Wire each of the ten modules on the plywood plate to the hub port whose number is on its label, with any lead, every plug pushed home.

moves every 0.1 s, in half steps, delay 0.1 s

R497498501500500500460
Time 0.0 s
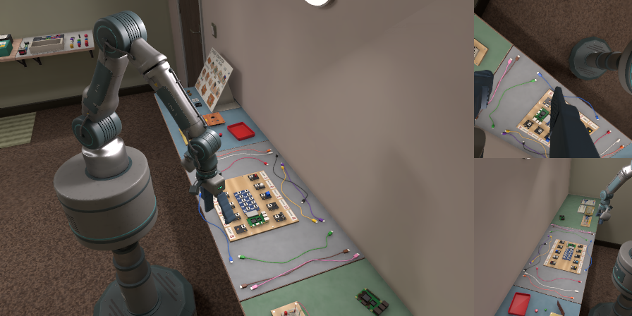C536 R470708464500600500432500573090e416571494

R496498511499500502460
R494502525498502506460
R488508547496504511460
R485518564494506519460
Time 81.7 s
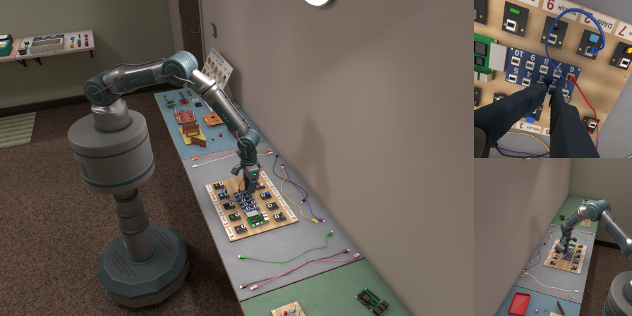C536 R503756543499600500466499594012e440625567

R493470508
R493470508
R496472507
R497480503
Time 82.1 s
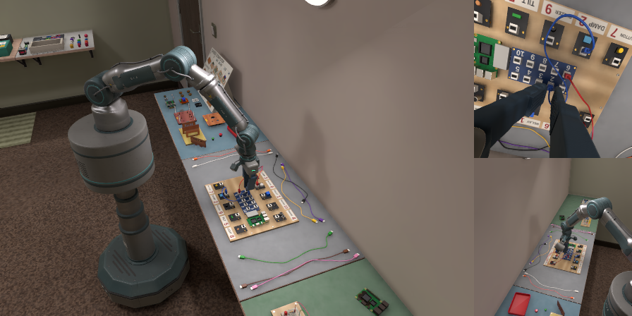C536 R503751544500600500466500594012e439620568

hold
hold
hold
R495478503499498502509
R492458506498498506500
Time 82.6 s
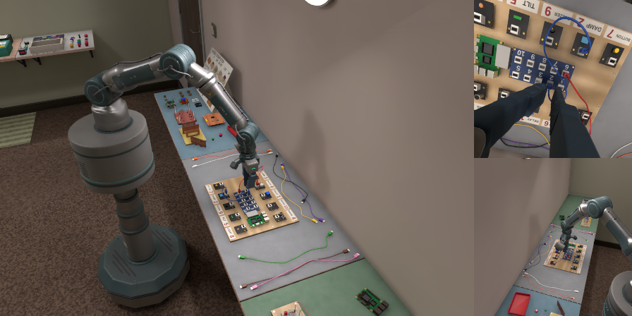C536 R503749544500600500466500594012e438619568

R482438517496498511500
R466434533496496520500
R446436554495494528500
R430450571492494535500
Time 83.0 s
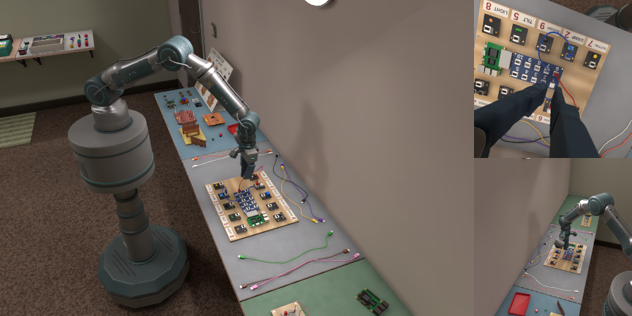C536 R498738549490600497463499593013e436612572

R417470584492494537500
R415486590492492537500
R414500591494492536500
R416508592494494536500
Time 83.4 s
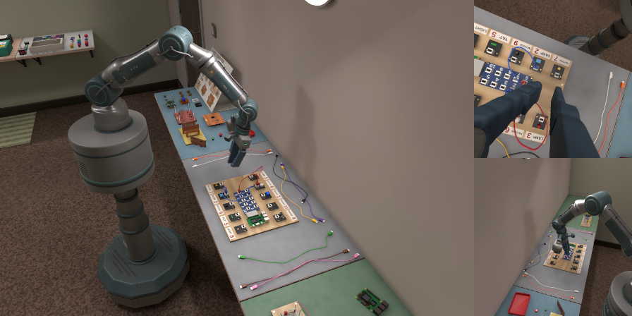C536 R483733565467594490459495591021e436606583

R416516592494494536500
R419520591493494534500
R419526589493494534500
R422528588493494534500
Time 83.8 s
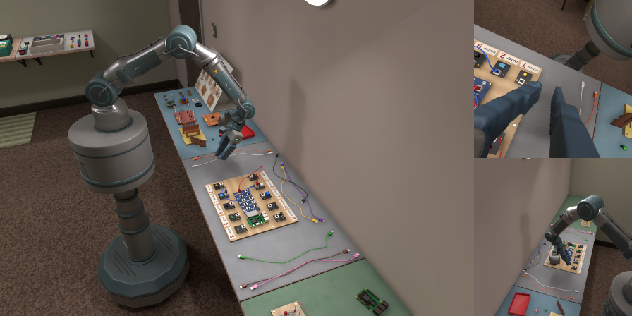C536 R467736583447584484457490590021e439609595

R424532588495494534500
R426536587495494532500
R427540585495494532500
R428544581494494532500
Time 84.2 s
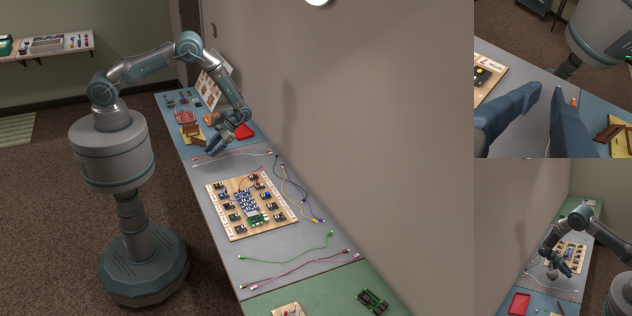C536 R453744601431569478456484588021e444619608

R435544575494496530500
R442544565495496528500
R452540549496498524500
R461536535496498520500
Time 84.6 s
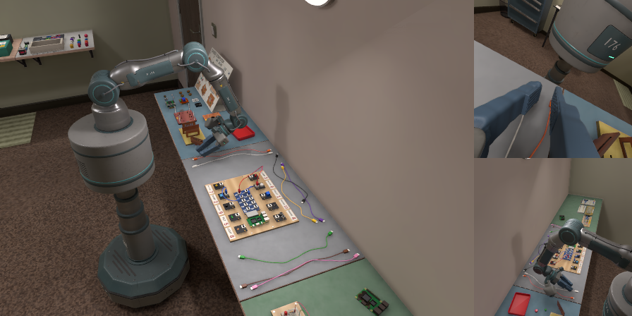C536 R440753615419552472456480588021e447634621

R472528520498498512500
R482520509499498508500
R491510501
hold
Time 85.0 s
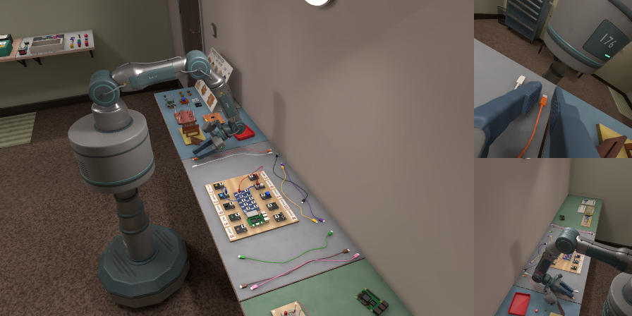C536 R436758619415544470457477587021e448645627

hold
hold
R496508501501504498494
R494518500501508498500
R492520497
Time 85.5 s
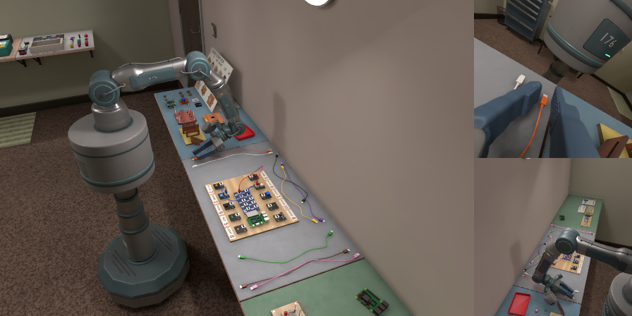C536 R436759619415544470457477588021e449646626

R493514496
R494508498
R496506499
hold
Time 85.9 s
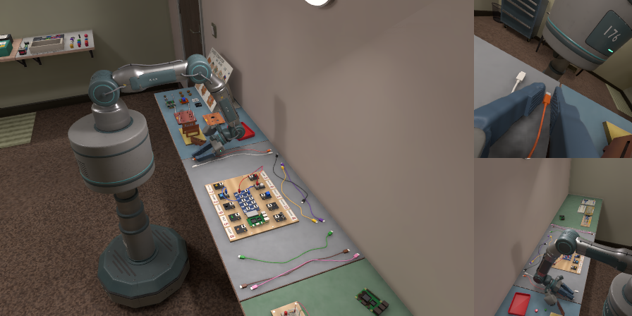C536 R435763618415544473460477589015e449649625

R496506501500500500492
hold
hold
R496502501
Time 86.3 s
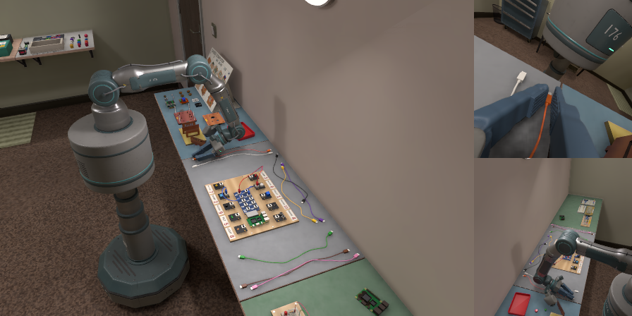C536 R435763618415544472460478589009e449650625

hold
R496496501
R497488501
R503474503
R509466505
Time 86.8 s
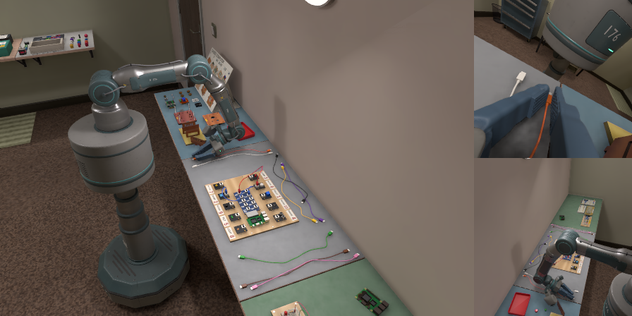C536 R435762618415544473460478589009e449649625

R505474504
R499488502
R497496501
hold
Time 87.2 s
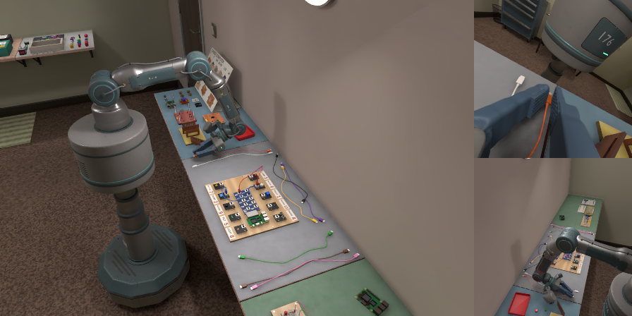C536 R436758619415544473460477589009e449645625

hold
R499484497502500494500
R503470492506500487500
R506454481509500480500
R510448465511502474500
